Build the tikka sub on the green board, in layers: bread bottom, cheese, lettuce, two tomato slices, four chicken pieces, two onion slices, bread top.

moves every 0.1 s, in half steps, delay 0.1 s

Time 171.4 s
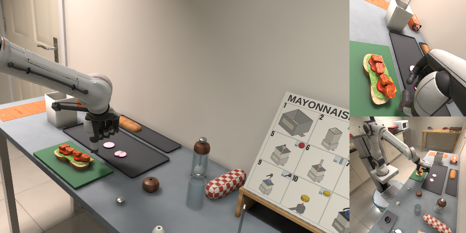C523 R439639490501600501492499600005t525547654i525586657m509561605r486557593l469555584e378535391

hold
R500498498500500500500
hold
hold
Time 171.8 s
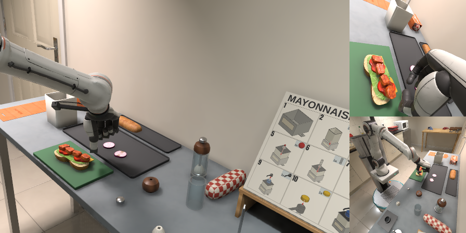C523 R439639491500600501492499600005t525547654i525586657m509561605r486557594l470556585e378535391

R510500508500506500500t499496501i499504500
R522500518500514500500t499490501i498509500
R532504526500518500500t499485502i498514500
R538504530500522500500
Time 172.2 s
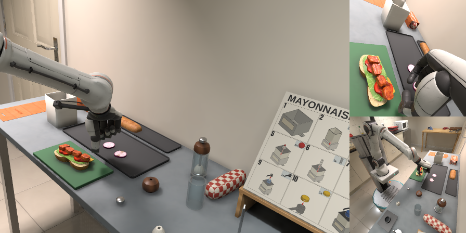C523 R441639493500600500497500600012t524543655i524590657m509561605r486557594l470556585e380536392

R540508532500524500500t500494500
R540510532502524498500t500499498
R538514530502522498500
R536516528502520498500
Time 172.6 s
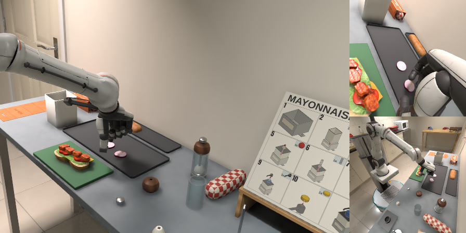C523 R450642500499600500514500599028t524532655i523601657m509562605r486557594l470556585e384538398

R534518528502520496500
R530522526502518496500
R528524524502516498500
R526522520502514498500
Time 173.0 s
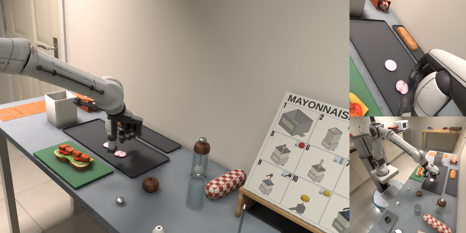C523 R457646506500600500528500596028t524532654i523601657m509562605r486557594l470556585e389540404

R514512510502508498500
hold
hold
hold
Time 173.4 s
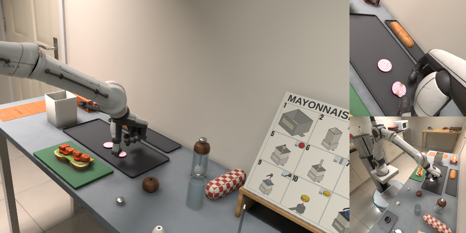C523 R461650509500600501535500594028t524532654i523601657m509562605r486557594l470556585e391542407

hold
hold
R500500496
hold
hold
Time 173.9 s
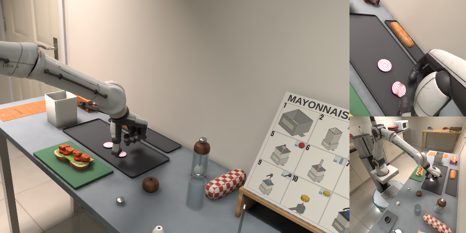C523 R461650509500600501535499594028t524532654i523601657m509562605r486557594l470556585e391542407

hold
R488514502500504500500
R480532506498508500500
R484534504
R494524500
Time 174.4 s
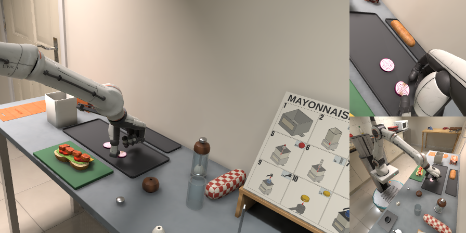C523 R459654510500600500537500593028t524532654i523601657m509562605r486557594l470556585e391542408

R498518498
R498514498
R498512496
hold
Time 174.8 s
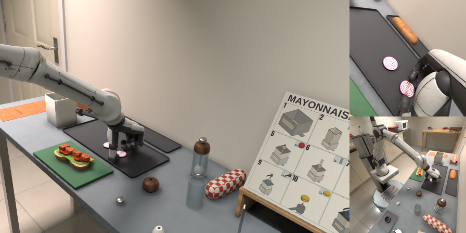C523 R458657511501600501538499592027t524532654i524600655m509562605r486557594l470556585e391543409

hold
Rt500507501i500496502
R498510494i501491502
Ri500496501
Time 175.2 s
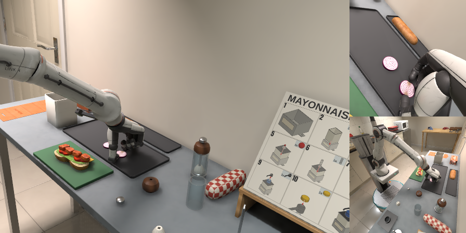C523 R458657511501600501538499592025t523534654i524599655m509562605r486557594l470556585e391543409

R498512494t501503500i501496501
Ri500497501
hold
Rt500503500
Rt501504498i501496499m500500498r500500498l500500499
Rt501510496i502490497m500500495r500500496l500500496
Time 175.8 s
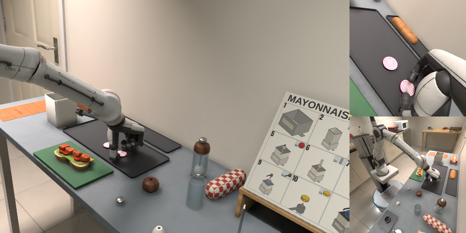C523 R458657510501600501538499592017t524539655i524593656m509561605r486557594l470556585e391543409

Rt501514495i502486495r500500496l501500496
Rm500500495r500500496l501501496
Rt501512497m500500495r500500496l501501496
Rt501509498i501492498m500500496r500501496
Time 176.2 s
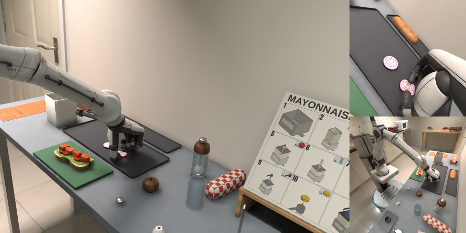C523 R458658510500600500538499592009t524544652i525588654m509562600r486557589l470556580e392543409

R498506496t501505499i501495500m500500496r500501496l500501497
R498504496t501504500i500496501m500500496r500501496l500501497
R498504496t501503500i500497501m500500496r500501496l500501497
R498504496m500501496r499501497l500501497
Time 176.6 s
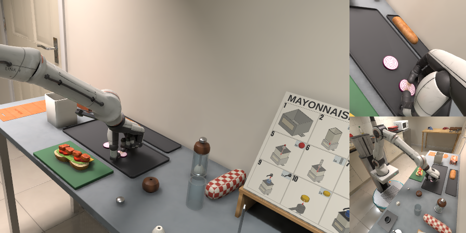C523 R458657510500600500538500593010t524544654i525588655m509562594r486558584l470558576e391543409

R498504498t500503499i500498500m500502498r499502498
R500502498m500501501r499502500l500500501
Rt500503499i500498500m500500503r500500502l501499502
Rm500499504r500499504l501499503
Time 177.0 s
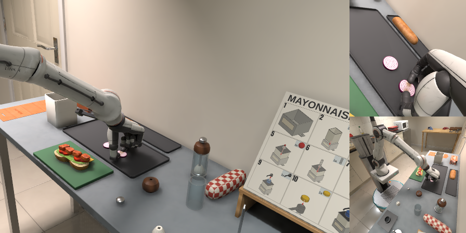C523 R458657510500600500538500593012t524543654i525588656m509563591r486560581l469559573e391543409

R498504496t500503499i500499500m500499504r500499504l501499503
Rm500500504l501499503
Rt500502500m500500503r500500502l501499503
R500502496m500500503r500499502
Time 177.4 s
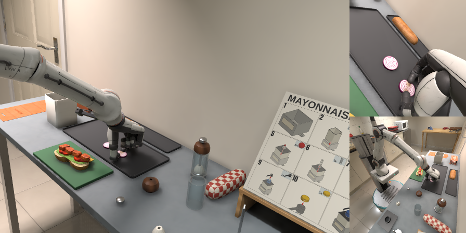C523 R458657510500600500538500593012t524542654i525589656m509562596r486559586l470557577e391543409

R500500496r500499502
Rm500500502l500500501
R498498498i500498500r500500501
R498498498500502500500
R498496498r500500501l501500501
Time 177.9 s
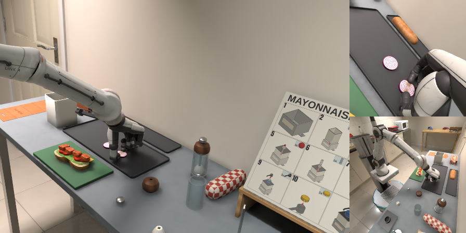C523 R458657510500600500538500593013t524541655i525589656m509562600r486558588l469556580e391543409

R500494498
R500494498
R500492496m500500501
R500490496
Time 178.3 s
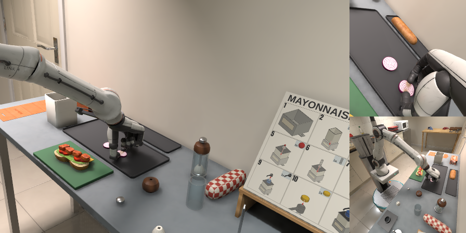C523 R458656510500600500539500592013t524542655i525590657m509562600r486558589l470556581e391543408

R500486498
R500486498
R498490498
hold
